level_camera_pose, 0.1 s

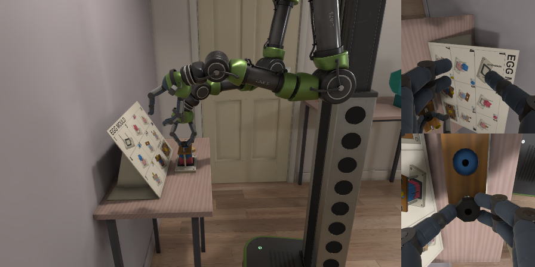R -86 427 1060, 0 100 -1, 100 0 6, 20, tips 0 -20 145, 12 16 147, -12 17 146. L -139 238 821, -55 83 5, -82 -55 16, 39, tips 0 29 146, 12 -27 147, -12 -27 147. Camera 1362, -1 35 94, 100 4 0
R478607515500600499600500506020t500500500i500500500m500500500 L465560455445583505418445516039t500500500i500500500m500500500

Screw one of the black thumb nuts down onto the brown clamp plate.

R479607515500600499600500507005t500511496i500490496m500491497
